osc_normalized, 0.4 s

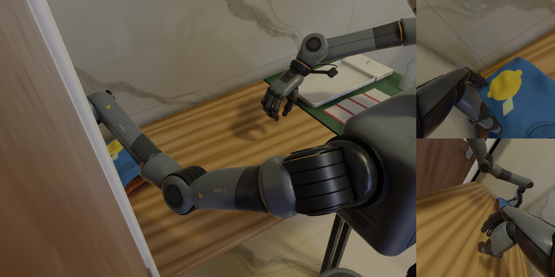R 481 -27 115, 0 15 -99, -3 99 15, 23, tips 17 27 124, 25 66 125, 6 66 125, -14 67 121. L 675 522 84, -14 -3 -99, -97 -18 14, 92, tips 17 10 123, 28 -94 126, 6 -103 125, -18 -104 121. Base. Camera -166 512 766, 69 -30 -66, -47 -88 -10

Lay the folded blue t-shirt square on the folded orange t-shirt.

[0.000, 0.000, 0.000, 0.000, 0.000, 0.000, 0.53, 0.000, 0.000, 0.000, 0.000, 0.000, 0.000, 0.000, 0.000, 0.000, 0.000, 0.000, 0.000, 0.001, -0.002, 0.117, -0.006, -0.011, 0.055, -1.00, 0.000, 0.000, 0.000, 0.002, -0.070, -0.015, 0.000, -0.002, -0.008, 0.000, 0.000, 0.000, 0.000, 0.000, 0.000]
